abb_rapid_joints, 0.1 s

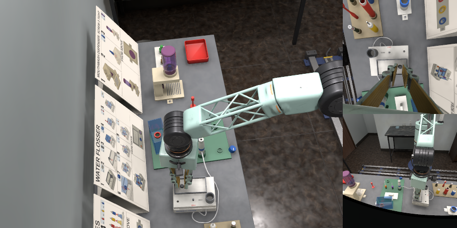R joints 5 74 42 0 64 -81, 1105 -99 82, 0 1 -100, 97 -25 0, 20. Torso joints 216. Camera 1123 667 1546, 0 -59 -81, -99 9 -6
MoveAbsJ [5.4,73.5,42.3,0.5,64.1,-81.3], vmax, fine, tool0;
g_MoveTo 19.8;
Set_torso [215.8];

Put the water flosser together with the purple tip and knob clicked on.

MoveAbsJ [6.7,71.7,43.0,1.3,63.4,-76.2], vmax, fine, tool0;
